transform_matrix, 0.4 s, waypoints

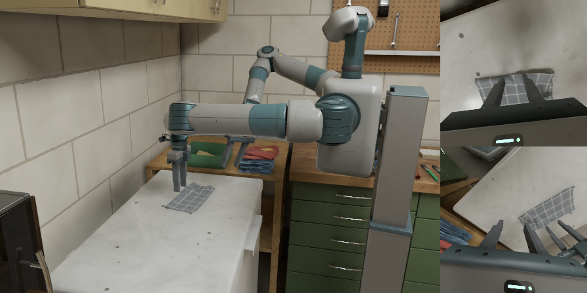R 517 -118 119, 32 3 -95, 54 81 21, 58. L 682 28 42, 0 1 -100, 6 -100 -1, 49. Base. Camera -35 1243 665, 38 -87 -30, -91 -40 1
right matrix: -0.775 0.543 0.323 0.517 0.582 0.813 0.032 -0.118 -0.245 0.213 -0.946 0.119; gripper: 0.058
left matrix: 0.998 0.055 -0.002 0.682 0.055 -0.998 0.008 0.028 -0.001 -0.008 -1.000 0.042; gripper: 0.049
base: 0.000 0.000 0.000

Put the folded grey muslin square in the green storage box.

right matrix: -0.850 0.405 0.336 0.517 0.435 0.900 0.015 -0.109 -0.297 0.159 -0.942 0.117
left matrix: 0.999 0.052 0.000 0.683 0.052 -0.999 0.003 0.029 0.001 -0.003 -1.000 0.018
